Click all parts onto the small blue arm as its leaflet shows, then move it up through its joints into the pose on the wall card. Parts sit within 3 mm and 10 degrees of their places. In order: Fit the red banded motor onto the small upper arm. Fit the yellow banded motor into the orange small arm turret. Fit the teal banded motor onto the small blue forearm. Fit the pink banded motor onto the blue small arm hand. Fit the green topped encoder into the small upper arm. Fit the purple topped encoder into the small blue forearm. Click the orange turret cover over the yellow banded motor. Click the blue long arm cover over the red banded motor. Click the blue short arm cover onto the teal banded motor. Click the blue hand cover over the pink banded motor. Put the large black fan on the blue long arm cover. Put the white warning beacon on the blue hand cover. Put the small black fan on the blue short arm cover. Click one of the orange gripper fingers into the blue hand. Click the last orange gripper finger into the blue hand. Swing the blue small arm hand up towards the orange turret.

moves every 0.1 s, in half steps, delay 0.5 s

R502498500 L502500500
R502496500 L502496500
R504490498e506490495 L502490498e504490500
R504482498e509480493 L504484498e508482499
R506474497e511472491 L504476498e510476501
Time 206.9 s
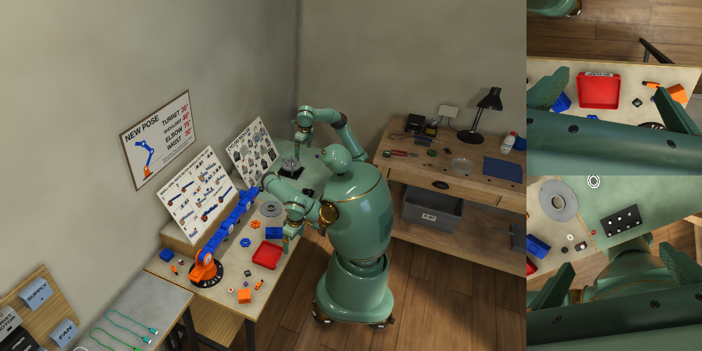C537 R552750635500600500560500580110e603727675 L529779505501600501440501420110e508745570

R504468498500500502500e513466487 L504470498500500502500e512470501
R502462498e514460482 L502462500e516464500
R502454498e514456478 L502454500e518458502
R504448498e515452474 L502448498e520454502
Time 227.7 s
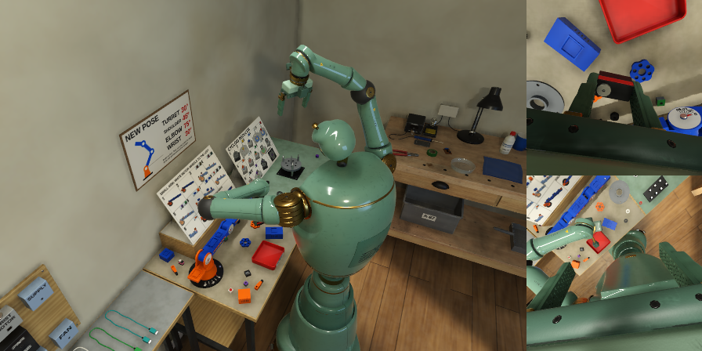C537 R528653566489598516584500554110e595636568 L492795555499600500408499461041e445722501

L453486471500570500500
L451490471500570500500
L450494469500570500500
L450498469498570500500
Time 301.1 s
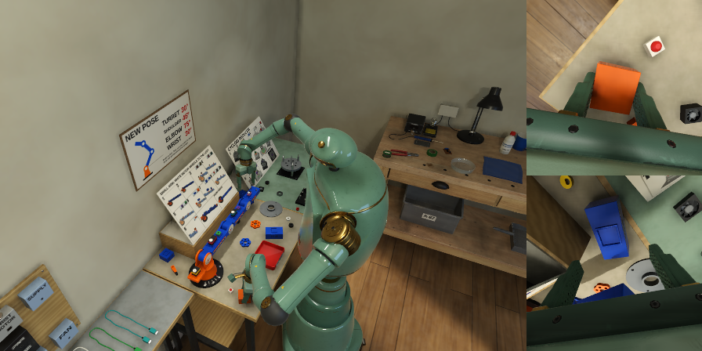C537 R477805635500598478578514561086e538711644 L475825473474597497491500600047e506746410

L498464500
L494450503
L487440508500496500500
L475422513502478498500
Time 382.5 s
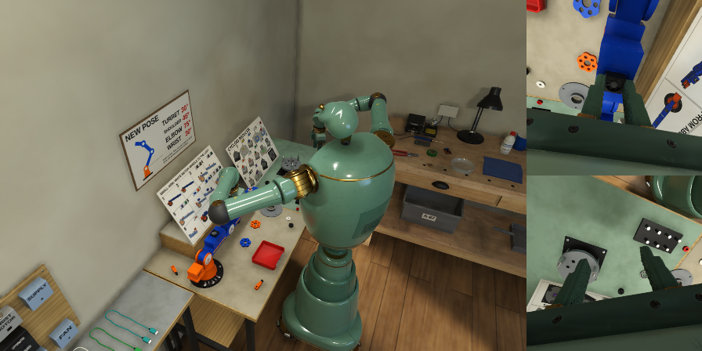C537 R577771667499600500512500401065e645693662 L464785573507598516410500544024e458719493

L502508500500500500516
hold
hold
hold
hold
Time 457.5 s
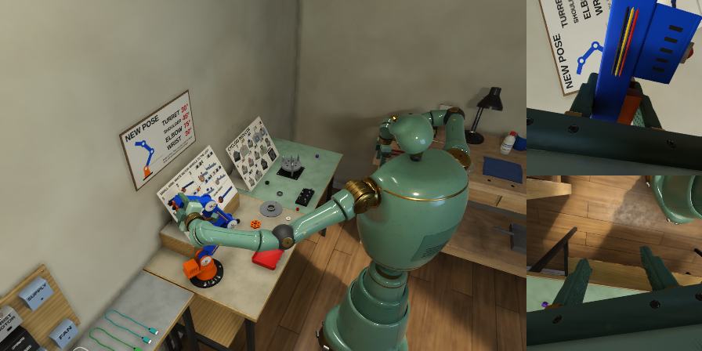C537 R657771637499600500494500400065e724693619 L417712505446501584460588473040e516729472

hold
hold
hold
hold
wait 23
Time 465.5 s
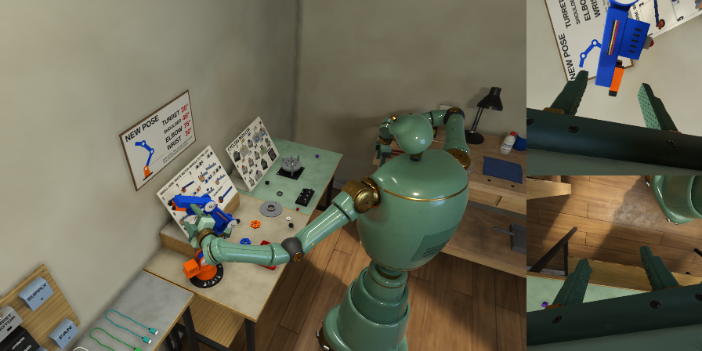C537 R657771637499600500494500400065e724693619 L434717484445505584461587469066e526743462

L590580456489502487500
L582574459489502487500
L565558467491502489500
L544542479493502493500
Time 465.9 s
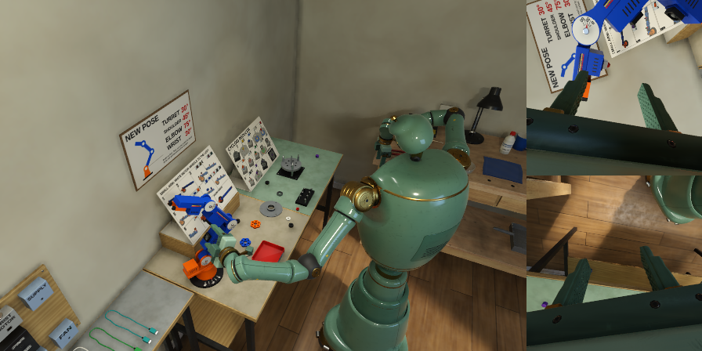C537 R657771637499600500494500400065e724693619 L454735473446518582470587461066e543756455

L523522489
hold
hold
hold
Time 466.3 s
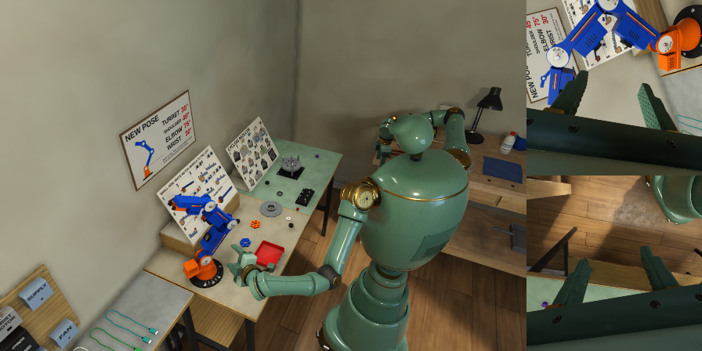C537 R657771637499600500494500400065e724693619 L470750465448530580478586454066e559762449

hold
hold
hold
hold
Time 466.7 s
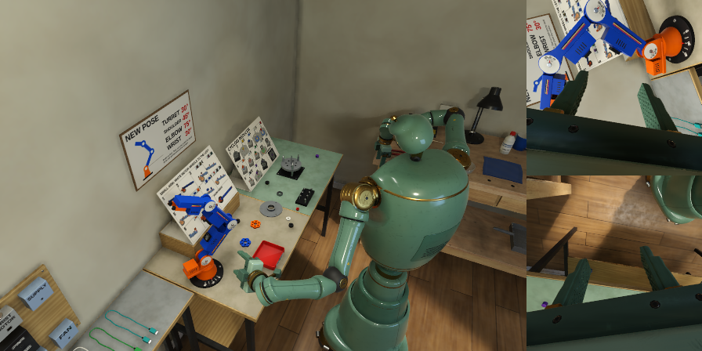C537 R657771637499600500494500400065e724693619 L473753463449532580478585453066e562762449

hold
hold
hold
hold
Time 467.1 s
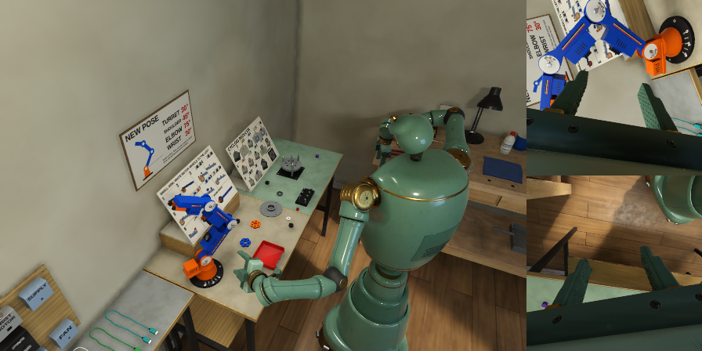C537 R657771637499600500494500400065e724693619 L473753463449532580478585453066e562762449

hold
hold
hold
hold
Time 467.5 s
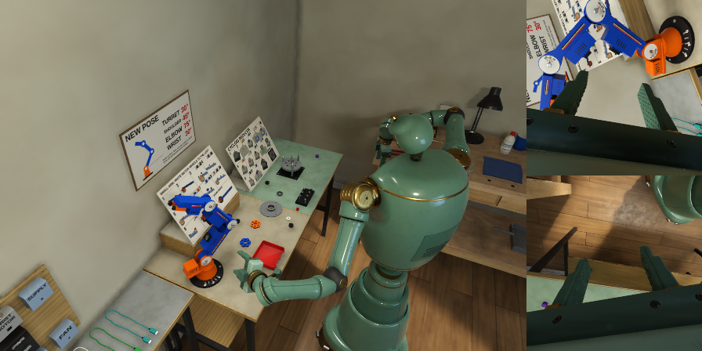C537 R657771637499600500494500400065e724693619 L473753463449532580478585453066e562762449

done
